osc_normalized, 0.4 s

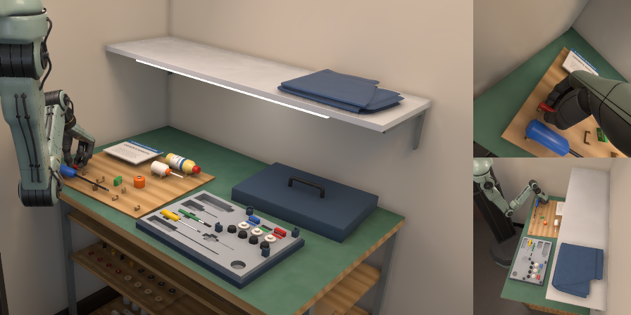R 94 460 834, -14 -15 -98, 63 75 -21, 11, tips 20 40 149, 31 70 151, 8 71 149, -14 48 74. Base. Camera 467 -1253 1625, 11 91 -40, 99 -9 6

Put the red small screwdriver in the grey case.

[0.103, -0.072, 0.368, 0.146, -0.130, -0.016, 1.00, 0.000, 0.000, 0.000, 0.000, 0.000, 0.000, 0.000, 0.000, 0.000, 0.000, 0.008, -0.027, 0.000, 0.000, 0.000]
